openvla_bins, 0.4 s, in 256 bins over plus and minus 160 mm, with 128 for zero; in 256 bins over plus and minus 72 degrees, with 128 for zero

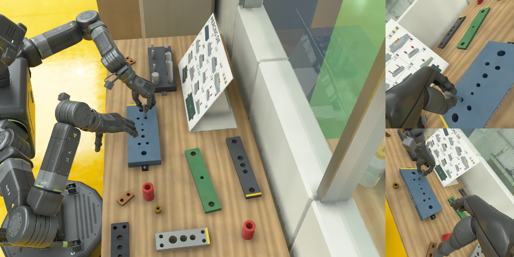R -247 34 1235, -1 67 74, 76 -47 44, 96, tips 15 -12 123, 21 106 124, 4 106 125, -13 107 122, -28 104 102. L -185 -79 1522, -1 67 74, -97 -20 17, 3, tips 16 -35 124, 24 -53 126, 6 -54 126, -10 -43 56, -22 -42 51. Base. Camera 1163, 1 -67 -74

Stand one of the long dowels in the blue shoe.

128 128 128 128 128 128 255 128 128 128 128 128 128 128 128 128 128 128 128 128 128 128 128 130 132 127 129 127 0 128 128 128 128 128 128 128 128 128 128 128 128 128 128 128 128 128 128
